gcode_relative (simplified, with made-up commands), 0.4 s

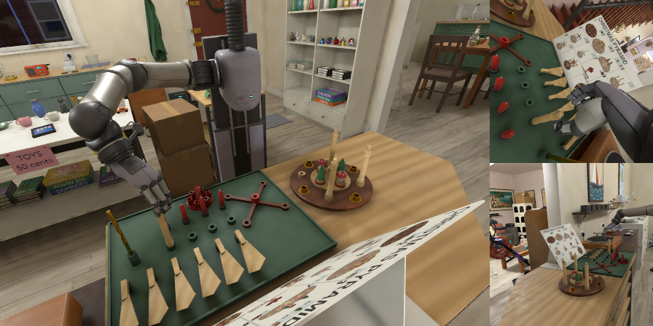R 600 -325 159, 0 1 -100, 73 68 0, 46, tips 13 10 104, 18 68 105, 3 69 105, -11 69 103. Base. Camera 1015 -211 485, -82 17 -54, 25 97 -7

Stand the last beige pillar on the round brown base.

G91 G1 X0.8 Y-2.2 Z-0.7 A-0.3 B-0.2 C-0.6 S45.9
